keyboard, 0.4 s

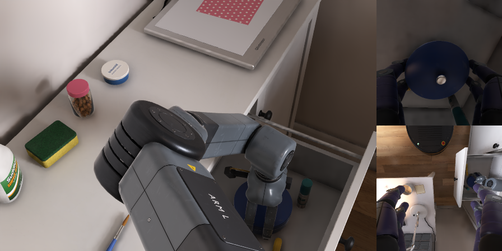R 423 517 378, 0 100 0, -87 0 49, 151, tips 22 -87 176, 22 87 176, -22 87 176, -22 -87 176. L 158 1021 633, 4 99 16, 25 -17 95, 127, tips 22 74 177, 22 -72 178, -22 -73 178, -22 73 178. Camera 1629, -2 75 66, 100 2 0

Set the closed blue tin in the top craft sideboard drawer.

L> f1 z10 thumb 1 24 -1 index 0 -34 -1 middle 0 -36 -1 ring 0 34 -1
